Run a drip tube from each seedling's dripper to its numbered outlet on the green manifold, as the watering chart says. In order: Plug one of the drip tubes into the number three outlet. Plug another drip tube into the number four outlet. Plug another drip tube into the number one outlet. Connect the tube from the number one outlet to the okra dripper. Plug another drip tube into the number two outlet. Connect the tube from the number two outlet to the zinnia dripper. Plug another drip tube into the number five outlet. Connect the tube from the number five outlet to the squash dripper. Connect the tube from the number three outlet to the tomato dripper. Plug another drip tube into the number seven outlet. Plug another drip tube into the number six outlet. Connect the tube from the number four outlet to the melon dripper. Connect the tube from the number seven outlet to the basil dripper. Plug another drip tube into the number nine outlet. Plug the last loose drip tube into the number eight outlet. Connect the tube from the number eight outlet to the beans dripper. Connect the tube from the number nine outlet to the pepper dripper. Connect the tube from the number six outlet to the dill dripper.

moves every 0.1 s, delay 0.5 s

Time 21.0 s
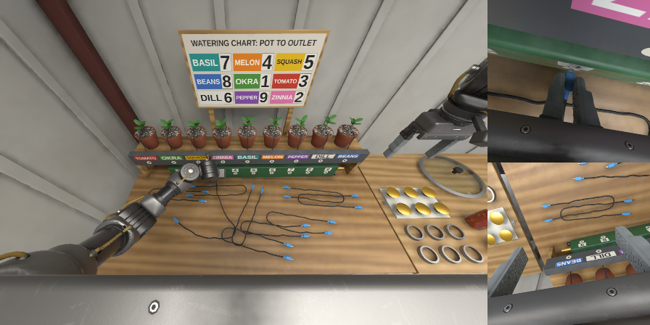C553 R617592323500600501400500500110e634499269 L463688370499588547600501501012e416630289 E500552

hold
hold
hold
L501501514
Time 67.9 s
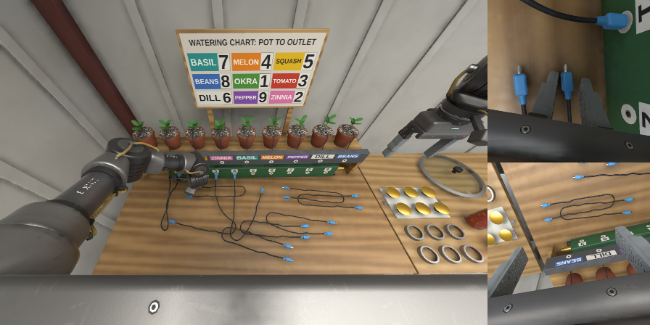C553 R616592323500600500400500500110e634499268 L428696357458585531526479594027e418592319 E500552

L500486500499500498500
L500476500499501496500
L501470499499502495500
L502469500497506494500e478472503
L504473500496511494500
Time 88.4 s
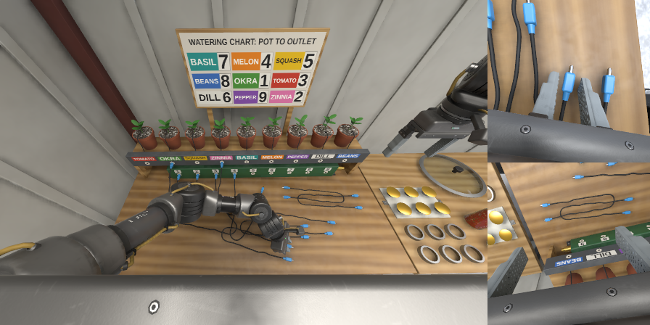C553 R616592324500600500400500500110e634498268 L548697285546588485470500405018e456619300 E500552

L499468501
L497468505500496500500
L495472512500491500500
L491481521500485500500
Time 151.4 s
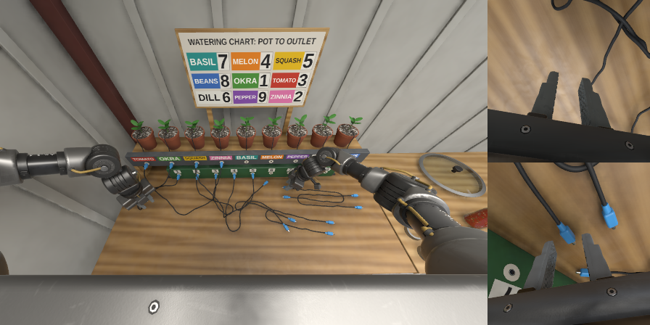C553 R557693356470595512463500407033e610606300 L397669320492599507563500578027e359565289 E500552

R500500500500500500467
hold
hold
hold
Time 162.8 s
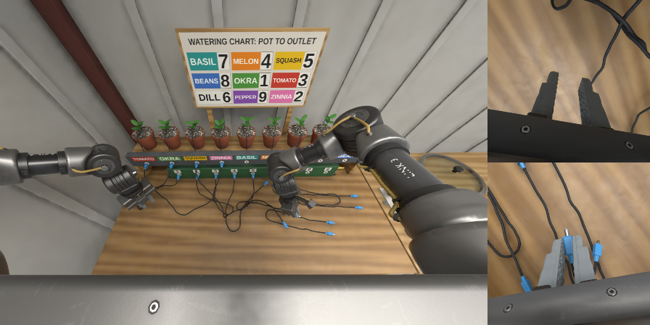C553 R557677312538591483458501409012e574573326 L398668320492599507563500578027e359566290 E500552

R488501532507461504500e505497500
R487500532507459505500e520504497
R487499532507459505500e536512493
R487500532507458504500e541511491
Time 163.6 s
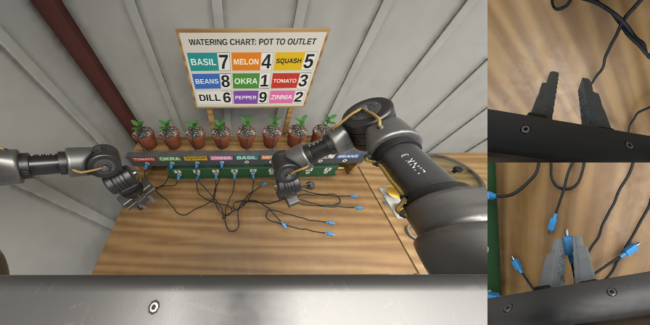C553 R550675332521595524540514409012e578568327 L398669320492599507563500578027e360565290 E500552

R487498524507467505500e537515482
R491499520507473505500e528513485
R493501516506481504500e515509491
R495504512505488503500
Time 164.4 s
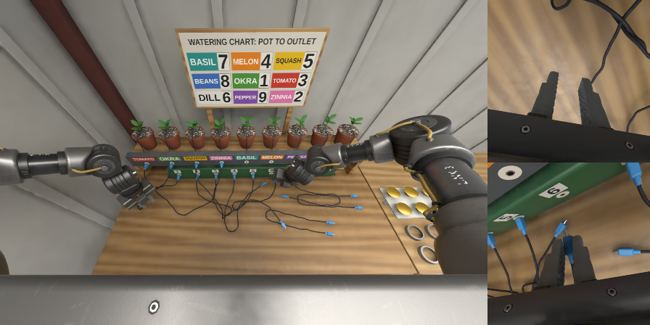C553 R539674355473587541595532493012e605573318 L397669320492599507563500578027e359565290 E500552

R501518510503501500500
R500512507
R499506504
hold
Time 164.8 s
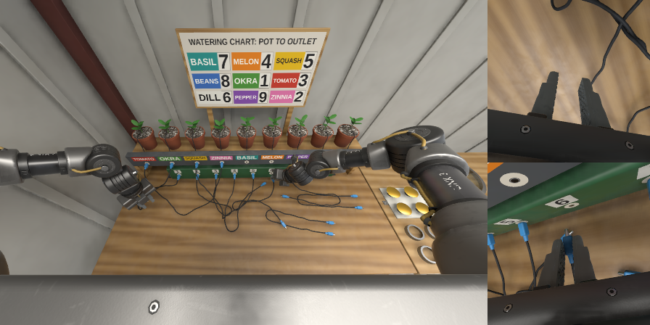C553 R538680360469584545594534502012e607579316 L398669320492599507563500578027e360566290 E500552

hold
hold
R501499501
R501498504
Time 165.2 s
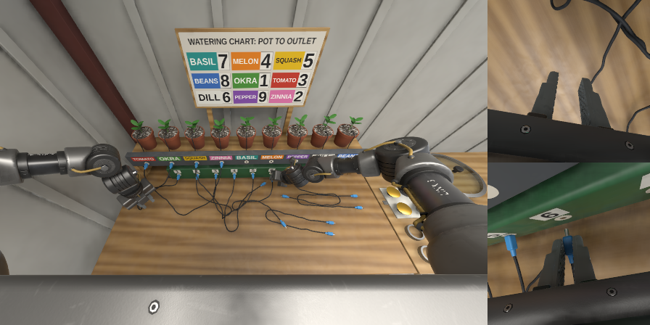C553 R538687365469582548594534502012e604587314 L398668320492599507563500578027e359565290 E500552

R500498508
R500499511
R500499513
R500499513
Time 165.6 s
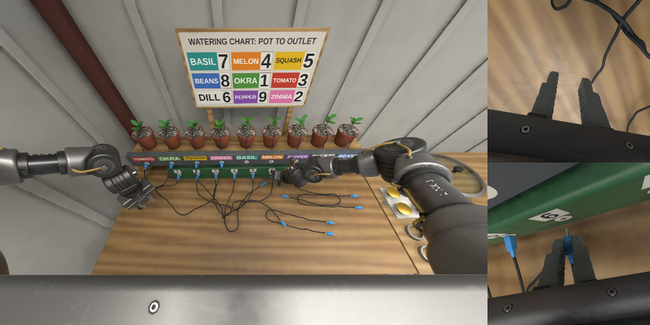C553 R538687365469582548594534502012e603587314 L398668320492599507563500578027e359565290 E500552

R500499517
R500500522
R500501522
R500501522
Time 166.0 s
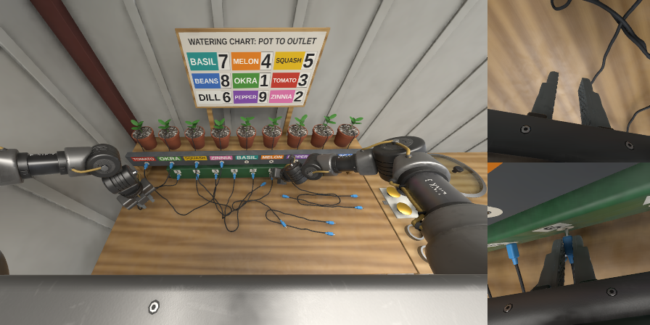C553 R538687368469583547594534502012e603587315 L398668320492599507563500578027e360565290 E500552

hold
hold
R501500513
R501500507
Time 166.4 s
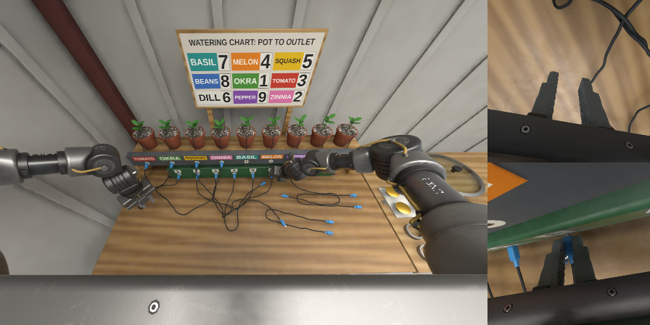C553 R537687372468584545594534503012e600587318 L398668321492599507563499578027e359566292 E500552

R500500502
R500500497
R500500497
hold
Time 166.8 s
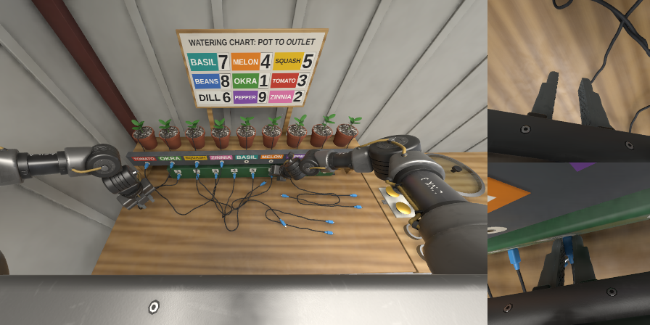C553 R537687372469584545594534503012e600587318 L398668321492599507563500578027e359566292 E500552

hold
R501500497
R500500499
hold
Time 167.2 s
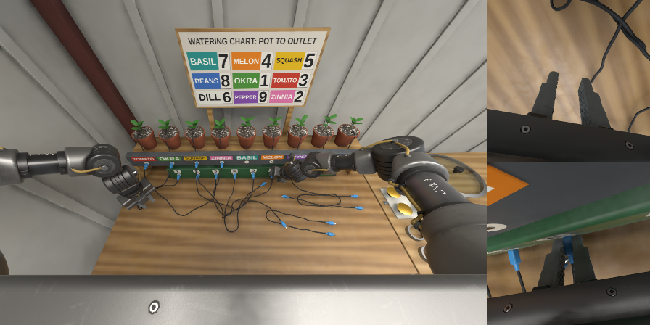C553 R538686370469582547594534502012e602587315 L398668320492599506563500578027e359565289 E500552

hold
hold
R500500500
hold
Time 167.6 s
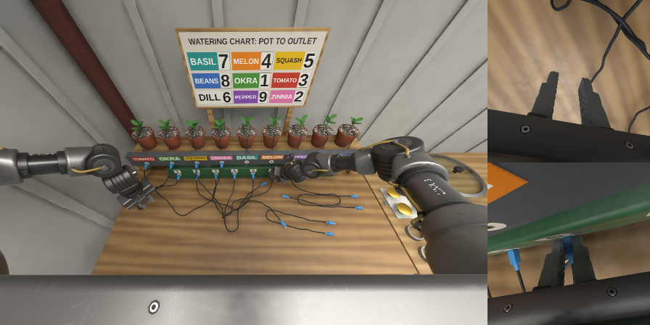C553 R538686370469582548594534502012e602587315 L398668320492599506563500578027e360565289 E500552

hold
hold
R500500500500500500515
hold
hold
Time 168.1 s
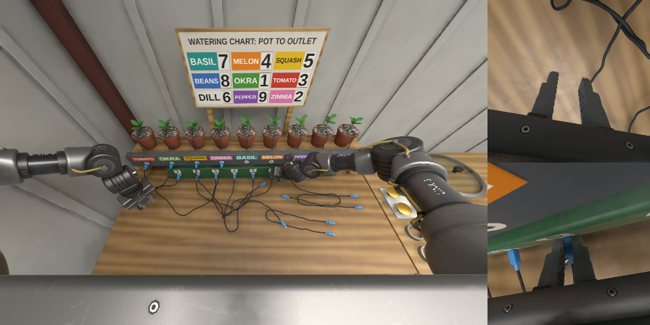C553 R538687370469582548594534502012e602587315 L398668320492599507563500578027e360565290 E500552

hold
hold
R500497495
R501492489498499500500
R501486483496500500500
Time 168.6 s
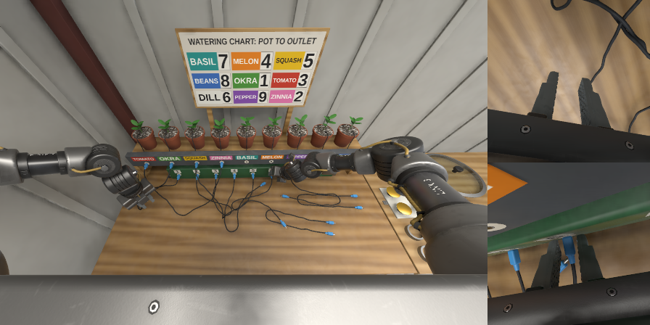C553 R538687370469582548594534502027e602587315 L398668320492599507563500578027e360565290 E500552

R500482479493501499500
R496483480491506499500
R492485485489514499500
R489491491487522498500
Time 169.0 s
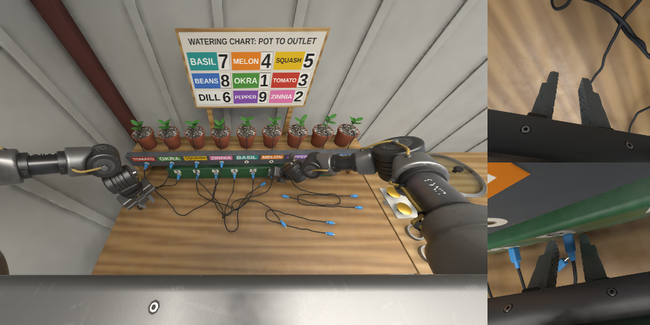C553 R538686369469583547594534502027e602587315 L398668320492599507563500578027e360565290 E500552

R486497498487528498500e464498515
R484500502489532498500e459502514
R484501502491534498500e456505512
R486501502494533498500
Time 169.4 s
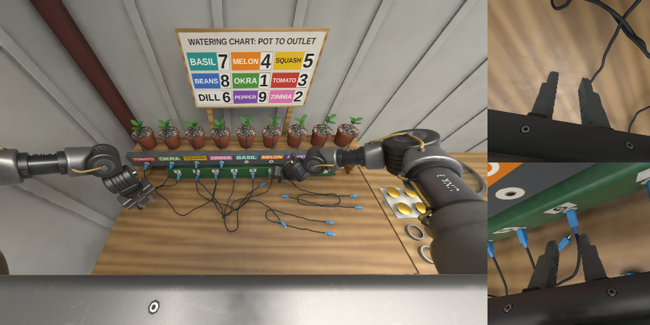C553 R537679361472587540594533493027e605581316 L397668320492599507563500578027e359565290 E500552

R488500502497530497500
R492504502500523495500
R496510501503514493500
R500515501504508492500
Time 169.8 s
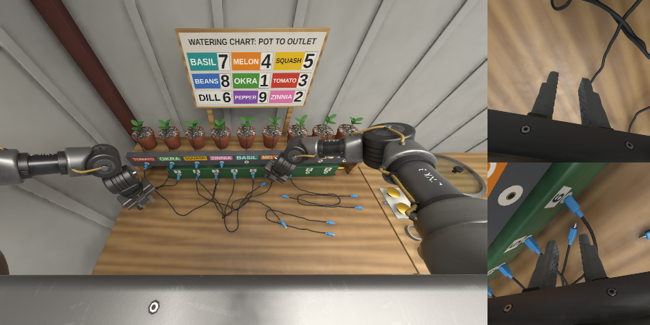C553 R531677360489594532582527450027e593580321 L398669320492599507563500578027e360565290 E500552

R501518501505504493500
R501517501504502495500
R502513501503501496500
R501508500
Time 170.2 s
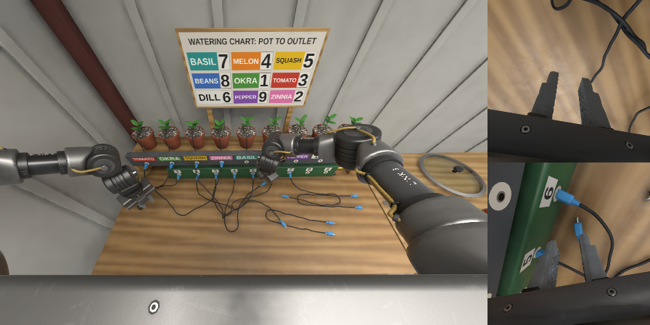C553 R527678361504595530560522423027e576583323 L398668320492599507563500578027e360565290 E500552

R500503500501500499500
R500500500
hold
R501500500500500500493
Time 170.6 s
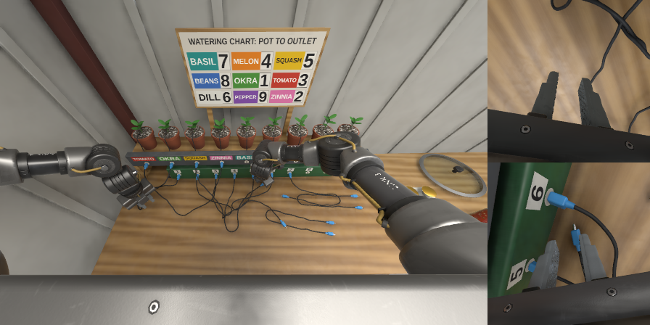C553 R527686361517592535555521419027e566589322 L398668320492599507563500578027e360565290 E500552

R500503500
R500507500
R500512499
R500517499500501500500
R500517499
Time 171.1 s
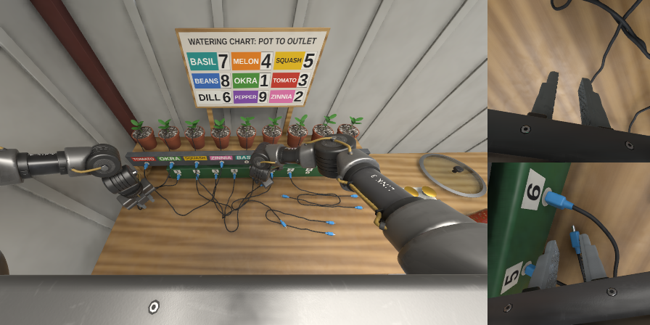C553 R527687361518591537555521419027e564590322 L398668320492599507563500578027e360565290 E500552

R500513501
R500508500
R500503500
hold
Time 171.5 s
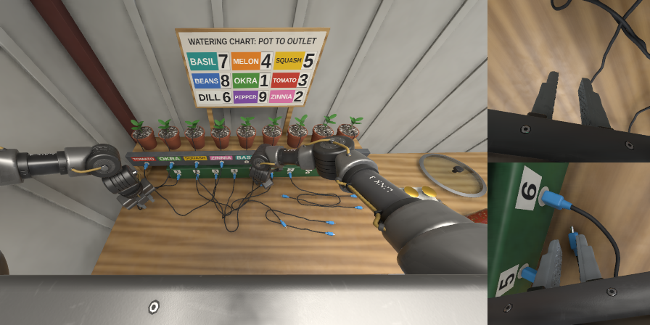C553 R527689361519591536555521419020e563592321 L398668320492599507563500578027e360565290 E500552

R500500500500500500480
hold
hold
hold
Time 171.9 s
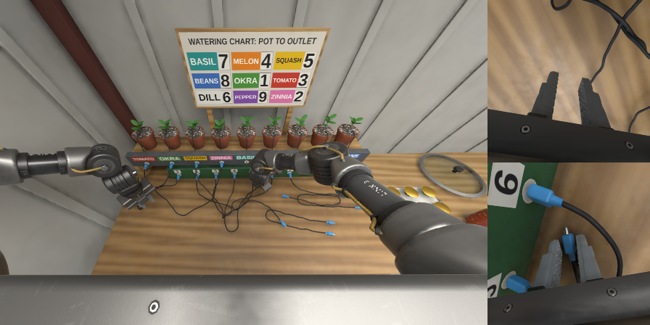C553 R527696361519591536555521419020e561596319 L398668320492599507563500578027e360565290 E500552

hold
hold
R501493500499500501500
R500484499498499502500
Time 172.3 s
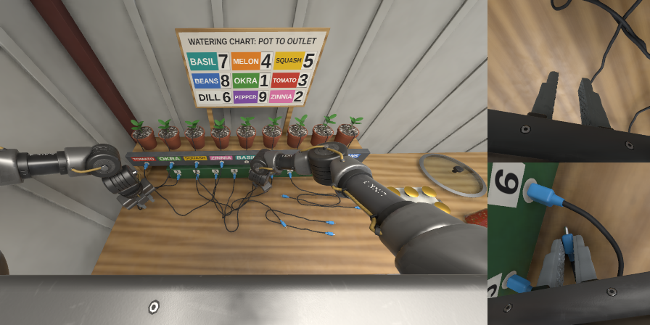C553 R527696361519591536555521419012e561596319 L398668320492599507563500578027e360565290 E500552

R500471500497498504500
R500463499495496506500e523473511
R501458499493489506500e528466511
R504457498491481504500
R507462498490472501500
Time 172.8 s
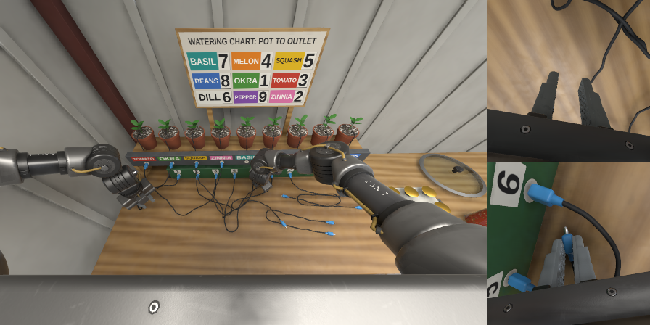C553 R527694361518592536555521419012e562595319 L398668320492599507563500578027e360565290 E500552

R510468498491465499500
R512471499493463496500
R513472500496463493500
R512475500500465492500
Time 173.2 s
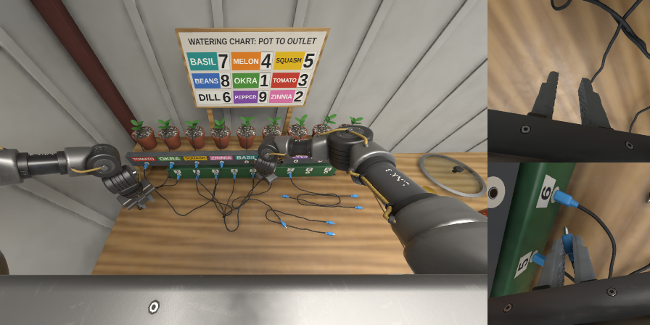C553 R527678361507595530563519424012e572585323 L398668320492599507563500578027e360566290 E500552

R511479501504470493500 L500500500
R507489505507480495500
R504500508509489497500
R502510511509495499500e500506499
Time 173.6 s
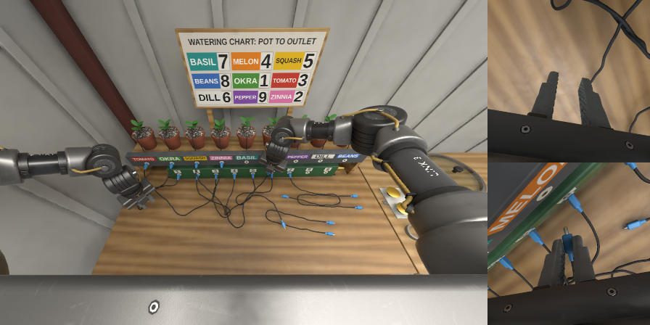C553 R531666360499598520589510457012e582571325 L398669320492599507563500578027e359565290 E500552

R501515512508499500500e497508500
R500513511506500500500e497509500
R499509508505500500500
R500504504
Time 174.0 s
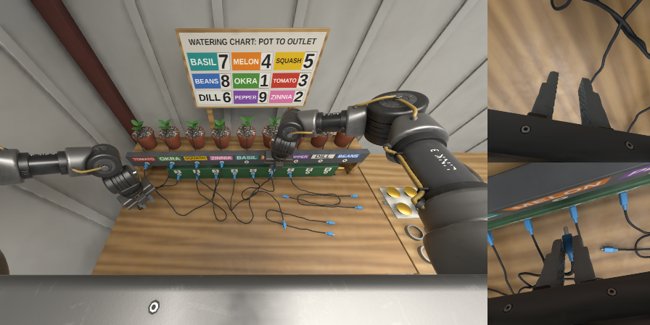C553 R535658361499597525600501498012e587563326 L398669320492599507563500578027e360566290 E500552

hold
hold
hold
R500500500
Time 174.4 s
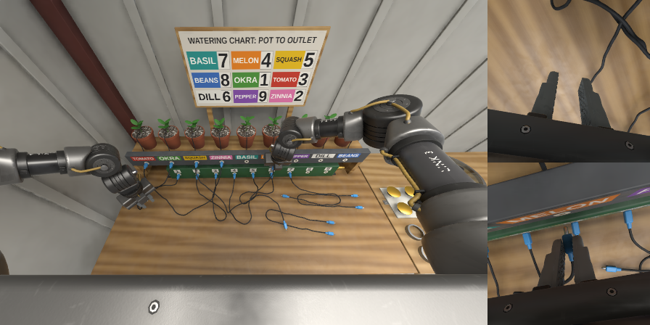C553 R535663366499593536600500502012e586565326 L398668320492599507563500578027e360565290 E500552

hold
R500500500
hold
hold
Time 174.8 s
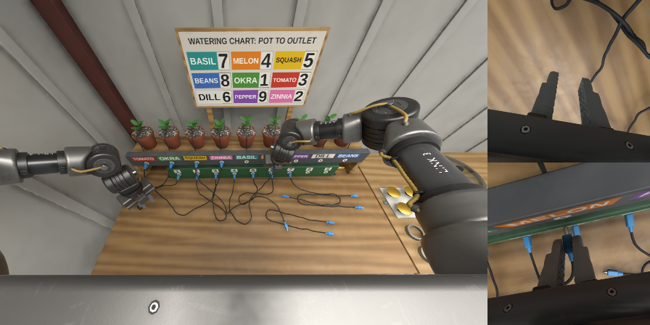C553 R535664367499593538600500502012e586566326 L398668320492599507563500578027e359565290 E500552

R500500502
R500500504
R500500507
R500500511
R500499513
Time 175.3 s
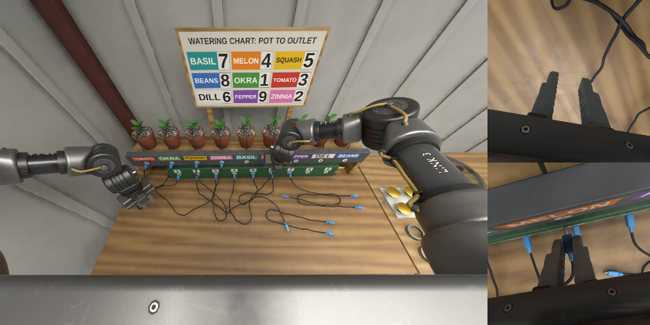C553 R535664367499593538600500502012e586566326 L398668320492599507563500578027e360565290 E500552

R499499514
R500499518
R500500519
R500500520
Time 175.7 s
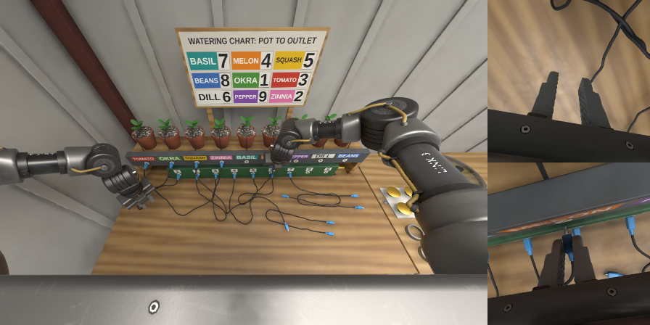C553 R535664368499593538600500502012e585567326 L398668320492599507563500578027e360565290 E500552

R500500519
hold
R501500519
hold
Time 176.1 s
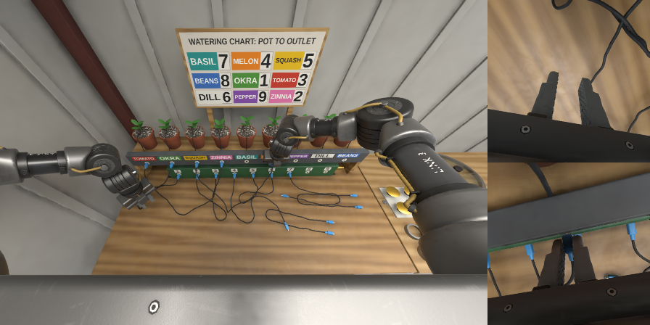C553 R535664373499594535600500503012e583567328 L398668321492599507563500578027e360565291 E500552

hold
R500500514
R500500508
R500500503
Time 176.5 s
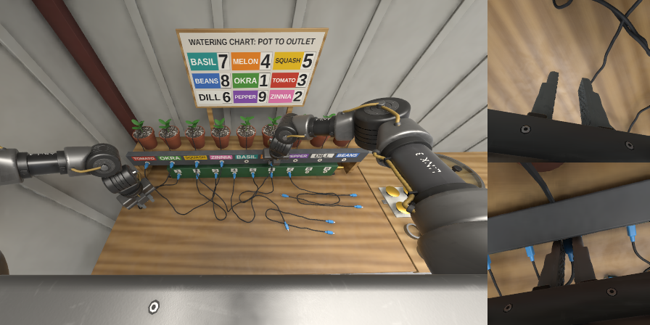C552 R535664375499594534600500503012e582567329 L398668321492599507563499578027e359565292 E500552

R500500498
R500499497
hold
hold
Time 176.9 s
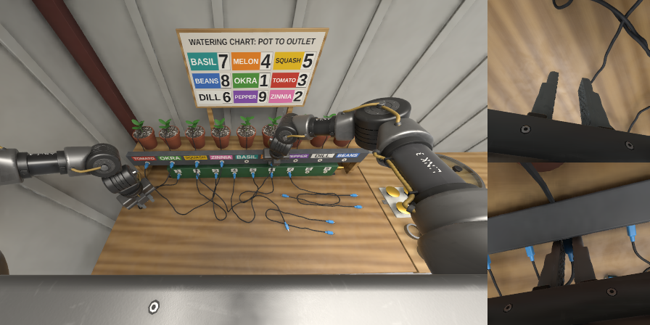C553 R535664374499594535600500503012e582567328 L398668321492599507563500578027e359565292 E500552

R500499499
hold
hold
hold
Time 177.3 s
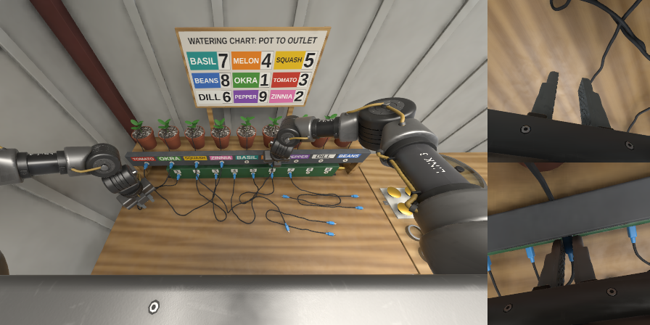C553 R535664371499593538600500502012e584567325 L398668320492599506563500578027e360565289 E500552

R501499498500500500515
hold
hold
hold
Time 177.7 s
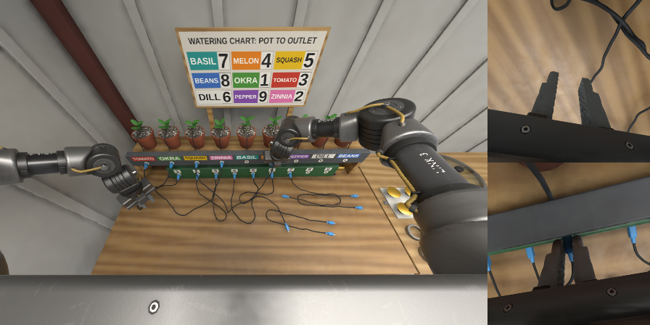C553 R535664372499593538600500502012e584567326 L398668320492599507563500578027e360565290 E500552

R499500500
R499497495 L499500500
R499493487
R501489478
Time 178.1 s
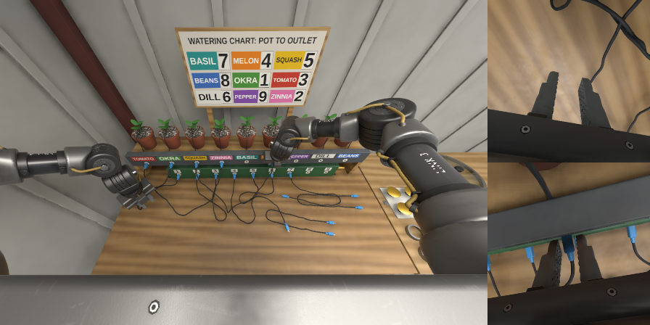C553 R535664372499593538600500502027e585567326 L398668320492599507563500578027e360565290 E500552

R502486472499502500500
R504487470497506500500
R506490472495511500500
R508499479493518501500
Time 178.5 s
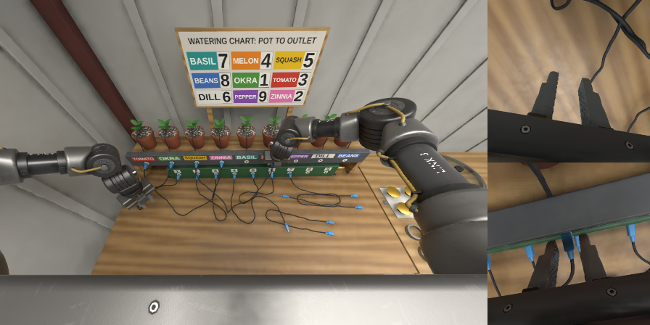C553 R535663371499593538600500502027e585567326 L398668320492599507563500578027e359565289 E500552

R511507486491524501500
R513514488488529503500
R514516488487534505500
R516517488487537507500e511514495 L501500500
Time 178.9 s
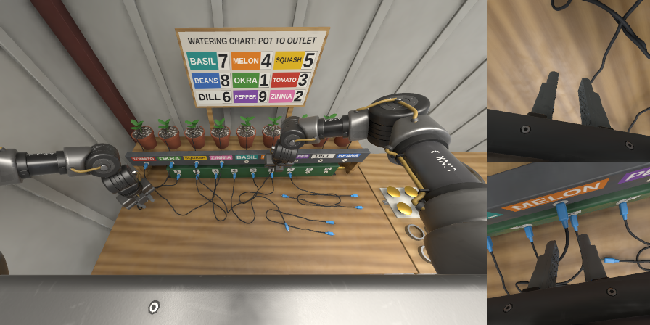C553 R535658360500593537600500499027e588563326 L397668320492599507563500578027e359565290 E500552

R515517488488537509500e517514493
R513516488489537511500
R512516489491537512500 L501499500
R511516490493536513500
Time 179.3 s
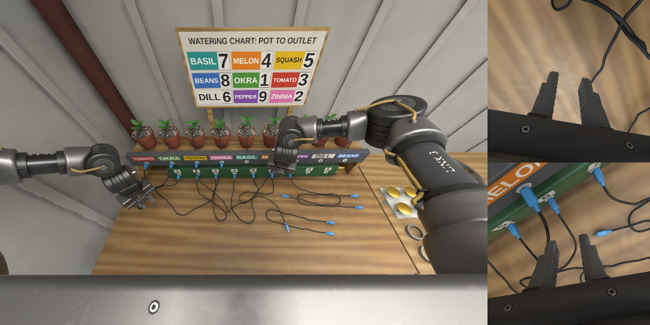C553 R540660353508597523594501466027e588566325 L398668320492599507563500578027e360565290 E500552

R510516492495536514500 L500500499
R510514493497534514500
R510513494499532513500
R508510495500526510500 L500499500
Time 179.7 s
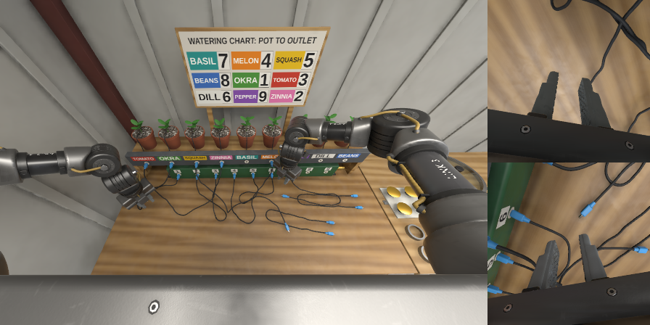C553 R546667347501600501561500421027e594572322 L398668320492599507563500578027e359565290 E500552

R506508497500519508500
R503510499501512506500
R501514500501507503500
R500517500
